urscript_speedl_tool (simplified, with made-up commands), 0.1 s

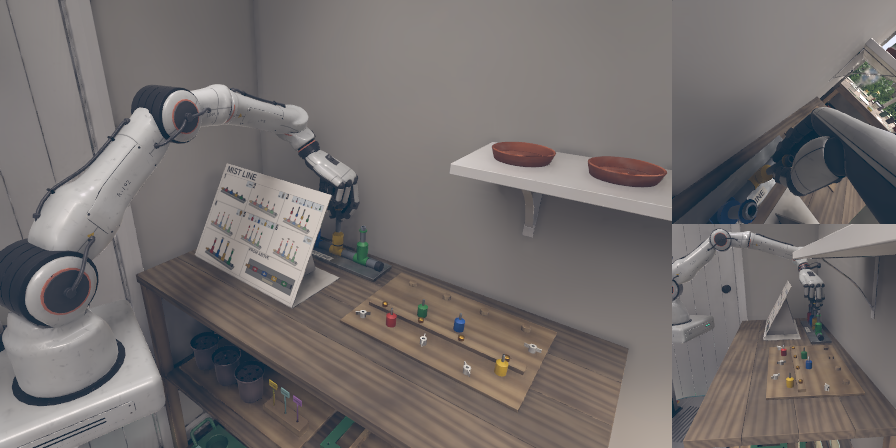R 14 486 1148, 0 100 0, 95 0 -30, 5, tips 20 52 176, 34 77 178, 9 79 178, -14 61 80, -31 59 72. Base. Camera 639, 1 41 91, 100 -2 0

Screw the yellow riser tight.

speedl(in_tool([-0.004, -0.003, -0.001, 0.03, 0.03, -1.23]), a=5)
rq_move(243)
set_thumb([-0.005, -0.024, 0.006])
set_index([0.000, 0.011, 0.005])
set_middle([0.000, 0.015, 0.005])
set_ring([0.000, 0.000, 0.000])
set_little([0.000, 0.000, 0.000])
set_base([0.000, 0.000, 0.00])
